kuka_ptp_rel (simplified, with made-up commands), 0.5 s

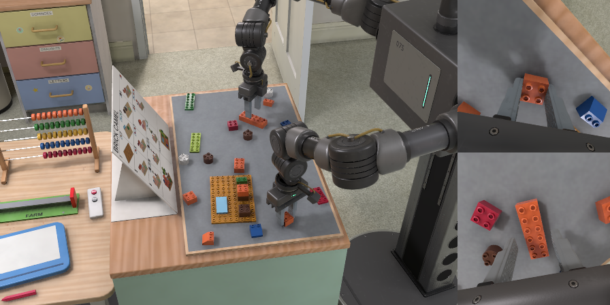R joints 99 61 -120 118 -68 -6 18, 413 -411 862, 0 0 -100, -80 -60 0, 48. L joints 89 5 -112 90 -68 -1 102, 496 50 828, 0 0 -100, 96 30 0, 31. Torso joints 734. Base. Camera 1001 1051 2035, -24 -72 -65, -94 34 -2

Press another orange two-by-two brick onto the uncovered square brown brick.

R: PTP_REL {A1 0.59, A2 0.22, A3 0.12, A4 0.12, A5 -0.46, A6 0.53, A7 -0.04}
L: PTP_REL {A1 7.11, A2 -8.40, A3 -3.78, A4 -15.64, A5 1.56, A6 13.78, A7 -25.17}
L: GRIP(1.3)
SET_torso({t1 -4.6})
